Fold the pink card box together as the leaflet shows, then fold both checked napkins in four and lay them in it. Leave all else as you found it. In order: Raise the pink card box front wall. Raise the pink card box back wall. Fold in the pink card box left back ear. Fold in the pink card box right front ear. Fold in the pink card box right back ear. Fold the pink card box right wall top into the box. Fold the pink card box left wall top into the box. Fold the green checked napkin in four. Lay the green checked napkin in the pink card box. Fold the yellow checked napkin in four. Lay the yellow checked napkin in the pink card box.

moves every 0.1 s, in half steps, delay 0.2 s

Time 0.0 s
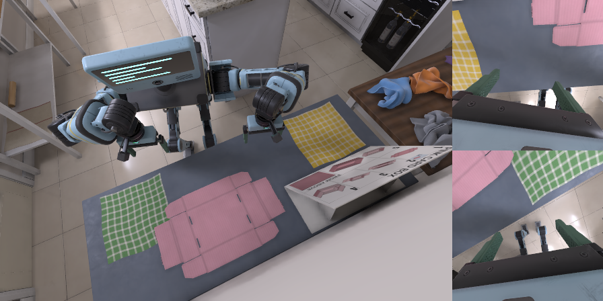C563 R423663333500600499401500490110e356644348 L524673349499600499401499490110e561654407

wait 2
R500502500 L500502500
Re496494502 Le502494504
Re495490503 Le503490505
Re496490500 Le503488505
Re496492500 Le503486505
Re494488501 Le502484508
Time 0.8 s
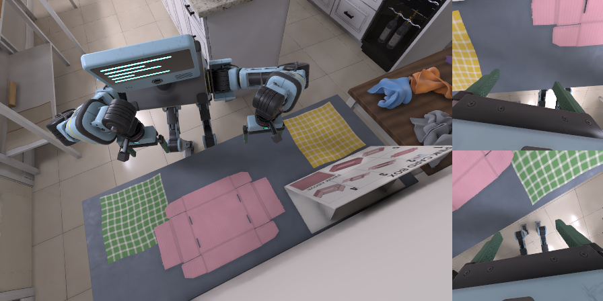C563 R423663333500600499400500490110e356643348 L524673349499600499401499490110e561653407

R499504498e492486502 L500502500e502482508
Re492484502 Le503478510
Re492482502 Le503476510
Re492482502 L500502500e503476510
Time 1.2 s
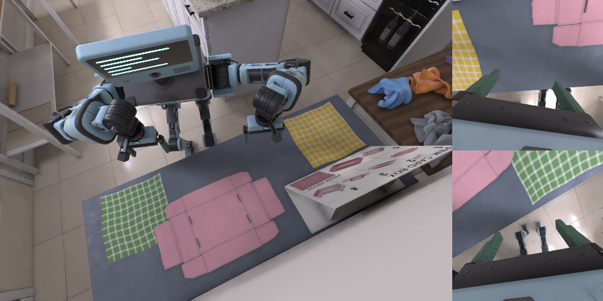C563 R423663333500600499400500490110e355641348 L524673349499600499401499490110e562650409

Re494482501 Le503476510
Re492482502 Le503474510
Re492480502 Le503472510
R499502503e493478504 Le503472510
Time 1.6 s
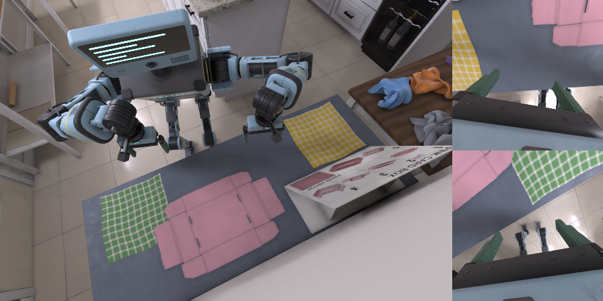C563 R423663333500600499400500490110e353637349 L524673349499600499401499490110e562644411

Re493480504 Le502474508
R500500500e495484503 Le503478505
Re496482502 Le501474506
Re496482502 L501500502e501474506
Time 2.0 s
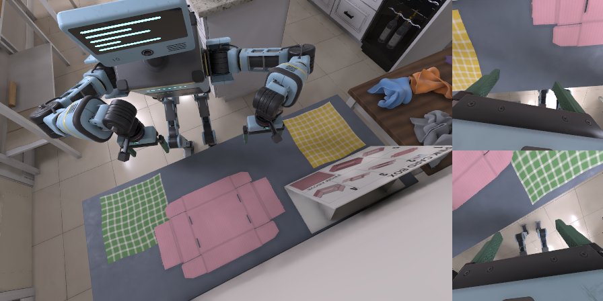C563 R423664333500600499400500490110e351632349 L524673349499600500401499490110e563638413

Re496482502 Le501476506
Re496482502 Le500476504
Re496484502 Le502478504
Re495480503 Le502474504
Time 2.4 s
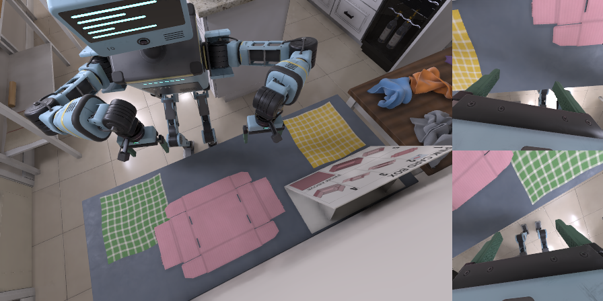C563 R423663333500600499400500490110e350628350 L524673349499600499401499490110e563633414

Re495478503 Le500468504
Re496480502 Le500470504
R499500503e496480502 Le499472503
Re497480504 L500500500e501474502
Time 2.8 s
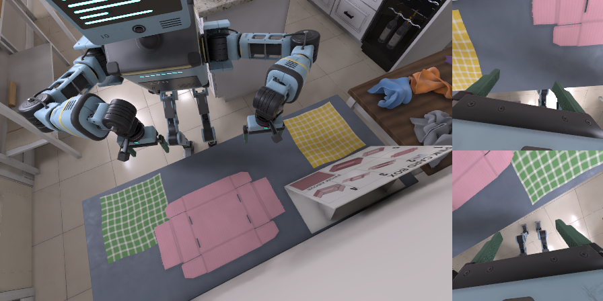C563 R423663333500600499400500490110e349624350 L524673349499600499401499490110e563627415

Re497478504 Le501470502
Re497478504 L500498500e499470503
Re499484503 Le498476501
Re499488503 Le500484500
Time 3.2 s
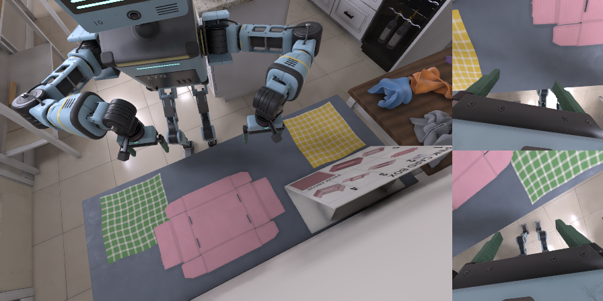C563 R423663333500600499400500490110e349619351 L524673349499600499401499490110e563621416

R500496500
L500498500
Re499494503 Le498488501
hold
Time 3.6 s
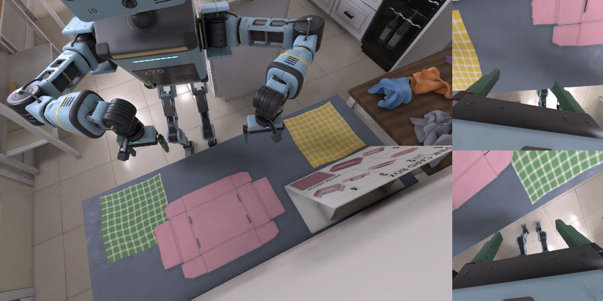C563 R423663333500600499400500490110e348616352 L524673348499600499401499490110e563617416

hold
hold
hold
hold
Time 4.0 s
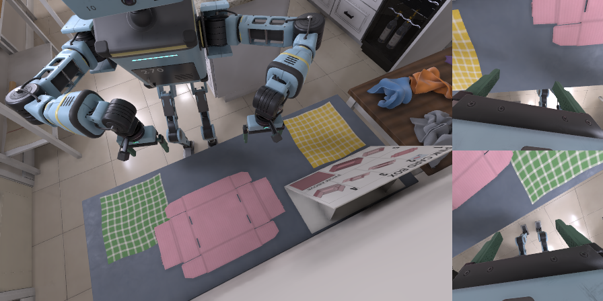C563 R423663333500600499400500490110e348616352 L524673349499600499401499490110e563615416

hold
B502501504
B507506516
B515514532
B522521548
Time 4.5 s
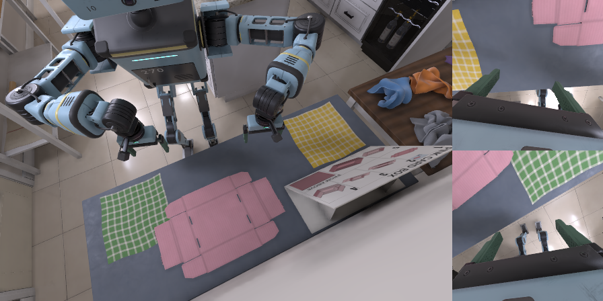C563 R424663333500600499401500490110e349616351 L524673349499600499401499489110e563615416

B526525558
B528527562
B527526560
B523521551
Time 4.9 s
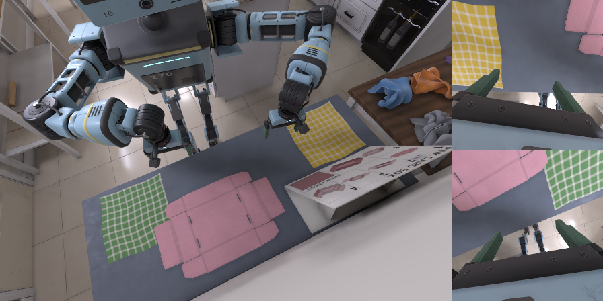C563 R450663327500600499403500477110e373615335 L547673356499600499403499476110e576615428

B516515537
B508508519
hold
hold
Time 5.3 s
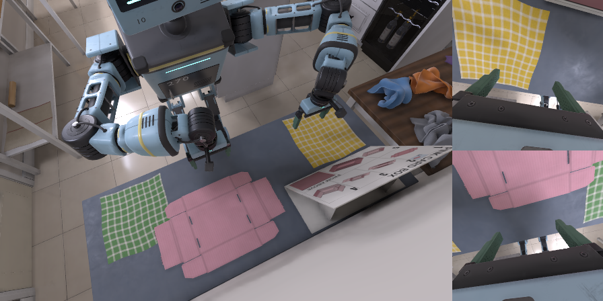C563 R481663324500600499408500462110e403615320 L573674368499600499408499461110e590615444

hold
hold
hold
hold
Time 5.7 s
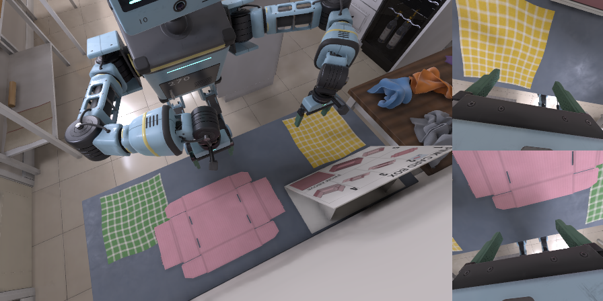C563 R481663324501600499408500461110e405615320 L573673369499600499408499461110e591615445

hold
R496502488500494500500
R495506476499486498497
R494508470498482496500
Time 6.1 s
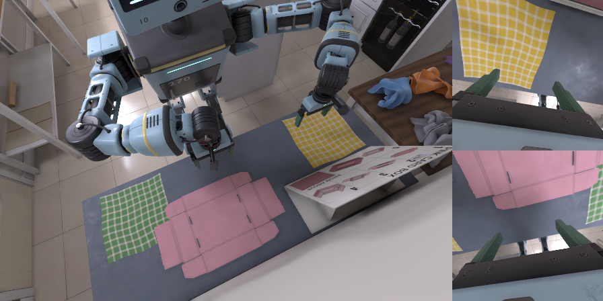C563 R482663324501600499408500461110e405615320 L574673369499600499408499461110e591615445

R493508468498482496495
R491510464499480498500
R490512462499478498500
R491512460498476496500
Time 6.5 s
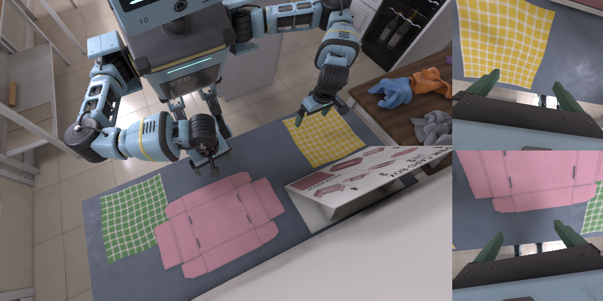C563 R481665318503600499413501450104e402617319 L574673369499600499408499461110e591615445

R491512460498474496495
R491516460498474496500
R490518458498472496497
R490518458498470496500
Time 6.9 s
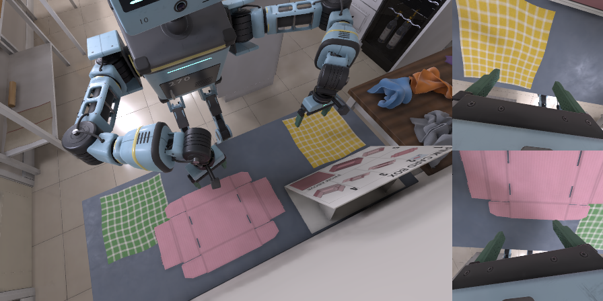C563 R479667310505600498424503435099e400620319 L574673369499600499408499461110e591615445

R490518458497470495497
R491520460497470495500
R491520460498470496497e491508500
R491522460498470496500e497506499
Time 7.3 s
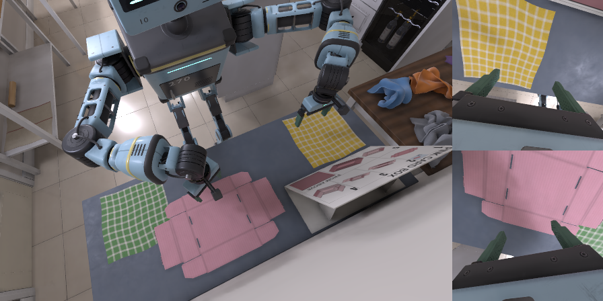C563 R477671300508600499440504420093e397623318 L574673369499600499408499461110e591615445

R490522462498468496497
R489524465498468496500
R492524466497468495497
R493526468497468495500
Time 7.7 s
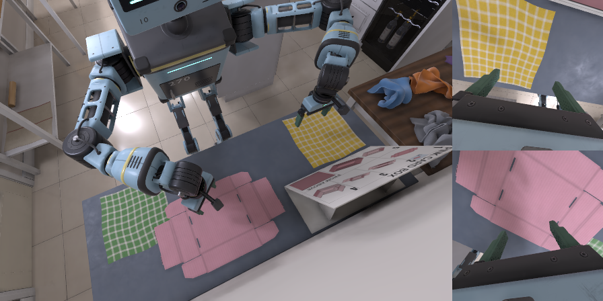C563 R475675293511599500458504409087e396626318 L574673369499600499408499461110e591615445

R494526470498470496497
R496526473498470496500
R495528476498470496497
R493528477498470496500
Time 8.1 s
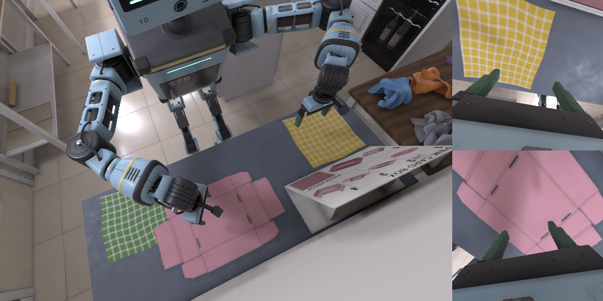C563 R473681285514599501482504402081e396630318 L574673369499600499408499461110e591615445

R494526479497472495500
R496526482497474495500
R496524482498474496495
R496524484499474498500
